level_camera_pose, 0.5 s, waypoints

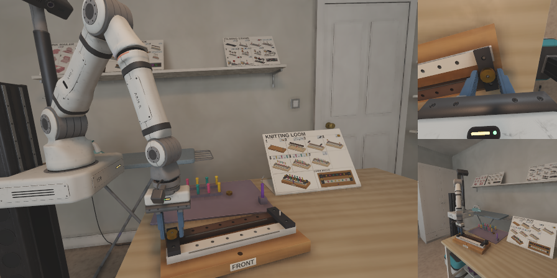R -119 318 466, 0 100 0, -100 0 -9, 38. Base. Camera 406, -1 15 99, 100 6 0
R470580366500600500400500491038 B500500500

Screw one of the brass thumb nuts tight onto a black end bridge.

R470580366501600499462500408038
